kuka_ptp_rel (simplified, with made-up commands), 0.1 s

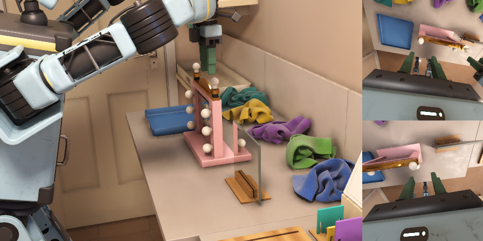R joints 131 23 -97 81 -68 98 -127, 503 -120 303, 0 -2 -100, 9 -100 2, 42. L joints 141 16 -104 63 -57 103 -134, 518 112 393, 0 0 -100, -3 -100 0, 42. Torso joints 487. Base. Camera 186 -1296 586, 18 92 -33, 97 -21 -6

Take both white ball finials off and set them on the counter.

R: PTP_REL {A1 -0.70, A2 -1.70, A3 0.34, A4 -2.61, A5 -0.46, A6 0.33, A7 -0.77}
L: PTP_REL {A1 -1.58, A2 1.19, A3 -1.02, A4 3.52, A5 -0.99, A6 -3.14, A7 1.33}
